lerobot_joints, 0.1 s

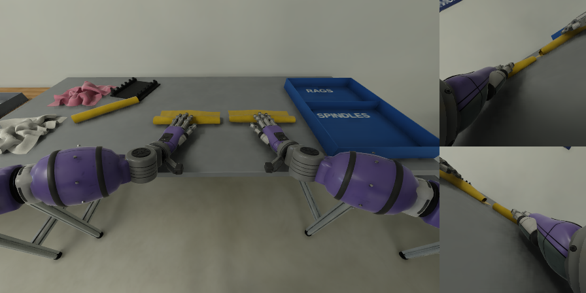R joints 84 54 -78 109 -9 -42 88, 612 -153 823, 52 17 -84, 84 12 54, 30, tips 55 104 74, 27 144 96, 5 154 101, -18 146 96. L joints 95 52 -93 110 -11 -46 98, 606 126 824, 51 -18 -84, -83 14 -53, 30, tips 55 -104 74, 27 -144 96, 4 -154 101, -18 -146 95. Torso joints 358. Base. Head 0 46. Camera 187 0 1238, 70 0 -72, 0 -100 0
{"right_j1.pos": 83.8, "right_j2.pos": 53.8, "right_j3.pos": -78.4, "right_j4.pos": 108.6, "right_j5.pos": -8.7, "right_j6.pos": -41.8, "right_j7.pos": 88.4, "right_grip.pos": 31, "right_thumb_x.pos": 55.2, "right_thumb_y.pos": 104.0, "right_thumb_z.pos": 74.5, "right_index_x.pos": 26.8, "right_index_y.pos": 143.5, "right_index_z.pos": 96.4, "right_middle_x.pos": 4.6, "right_middle_y.pos": 153.7, "right_middle_z.pos": 101.5, "right_ring_x.pos": -17.7, "right_ring_y.pos": 146.3, "right_ring_z.pos": 95.9, "left_j1.pos": 95.3, "left_j2.pos": 51.5, "left_j3.pos": -93.4, "left_j4.pos": 109.8, "left_j5.pos": -11.1, "left_j6.pos": -46.1, "left_j7.pos": 98.0, "left_grip.pos": 31, "left_thumb_x.pos": 55.4, "left_thumb_y.pos": -104.1, "left_thumb_z.pos": 74.3, "left_index_x.pos": 26.8, "left_index_y.pos": -143.8, "left_index_z.pos": 96.4, "left_middle_x.pos": 4.4, "left_middle_y.pos": -153.7, "left_middle_z.pos": 101.0, "left_ring_x.pos": -17.8, "left_ring_y.pos": -146.4, "left_ring_z.pos": 95.3, "t1.pos": 357.6, "forward.pos": 0.0, "left.pos": 0.0, "turn_left.pos": 0.0, "pan.pos": 0.0, "tilt.pos": 45.9}

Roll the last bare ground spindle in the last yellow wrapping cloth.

{"right_j1.pos": 84.0, "right_j2.pos": 53.7, "right_j3.pos": -78.6, "right_j4.pos": 108.4, "right_j5.pos": -8.0, "right_j6.pos": -41.6, "right_j7.pos": 88.1, "right_grip.pos": 31, "right_thumb_x.pos": 55.1, "right_thumb_y.pos": 104.1, "right_thumb_z.pos": 74.6, "right_index_x.pos": 26.8, "right_index_y.pos": 143.6, "right_index_z.pos": 96.3, "right_middle_x.pos": 4.6, "right_middle_y.pos": 152.9, "right_middle_z.pos": 101.5, "right_ring_x.pos": -17.7, "right_ring_y.pos": 143.3, "right_ring_z.pos": 99.9, "left_j1.pos": 95.5, "left_j2.pos": 51.5, "left_j3.pos": -93.5, "left_j4.pos": 109.7, "left_j5.pos": -10.5, "left_j6.pos": -45.9, "left_j7.pos": 97.8, "left_grip.pos": 30, "left_thumb_x.pos": 54.9, "left_thumb_y.pos": -103.8, "left_thumb_z.pos": 74.3, "left_index_x.pos": 26.7, "left_index_y.pos": -143.7, "left_index_z.pos": 96.5, "left_middle_x.pos": 3.6, "left_middle_y.pos": -152.6, "left_middle_z.pos": 102.1, "left_ring_x.pos": -16.8, "left_ring_y.pos": -142.4, "left_ring_z.pos": 100.3, "t1.pos": 357.4, "forward.pos": 0.1, "left.pos": 0.2, "turn_left.pos": 0.0, "pan.pos": 0.0, "tilt.pos": 45.7}
